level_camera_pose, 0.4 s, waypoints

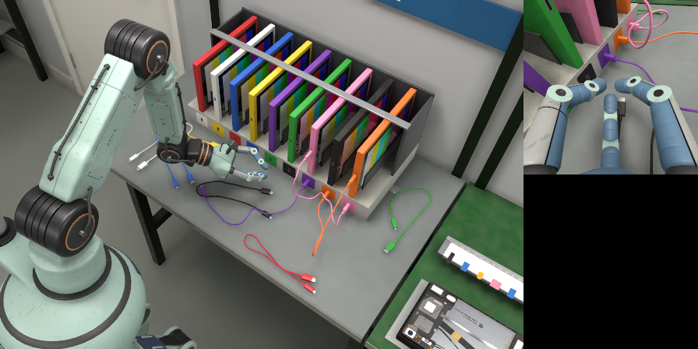R -7 1122 886, 92 38 -5, -29 59 -75, 13, tips 0 -14 147, 13 7 147, -12 7 147. Base. Camera 1205, -1 79 62, 100 1 0
R498781472592538495471559425013t500500500i500500500m500500500 B500500500

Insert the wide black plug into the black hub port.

R495783472585550486449575458013
